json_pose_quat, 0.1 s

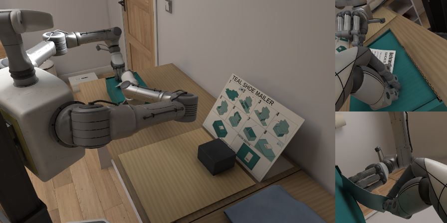R 657 214 165, 76 50 -41, 0 63 78, 0, tips 17 43 134, 18 56 136, 7 47 73, -11 44 66. L 682 347 111, 0 -1 -100, 46 89 -1, 0, tips 18 -44 132, 26 -54 135, 6 -52 134, -11 -55 131. Base. Camera -234 -761 857, 64 51 -57, 62 -78 0
{"right": {"position": [0.657, 0.214, 0.165], "rotation": [0.378, 0.183, 0.819, 0.391], "gripper": 0.000, "thumb": [0.017, 0.043, 0.134], "index": [0.018, 0.056, 0.136], "middle": [0.007, 0.047, 0.073], "ring": [-0.011, 0.044, 0.066]}, "left": {"position": [0.682, 0.347, 0.111], "rotation": [0.000, 0.236, 0.972, -0.003], "gripper": 0.000, "thumb": [0.018, -0.044, 0.132], "index": [0.026, -0.054, 0.135], "middle": [0.006, -0.052, 0.134], "ring": [-0.011, -0.055, 0.131]}, "base": [0.000, 0.000, 0.000]}

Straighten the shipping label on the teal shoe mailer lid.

{"right": {"position": [0.651, 0.220, 0.171], "rotation": [0.416, 0.154, 0.817, 0.369], "thumb": [0.017, 0.048, 0.133], "index": [0.019, 0.052, 0.134], "middle": [0.007, 0.047, 0.072], "ring": [-0.011, 0.045, 0.065]}, "left": {"position": [0.682, 0.347, 0.100], "rotation": [0.001, 0.235, 0.972, -0.002], "gripper": 0.001, "index": [0.027, -0.057, 0.136], "middle": [0.007, -0.054, 0.135]}}
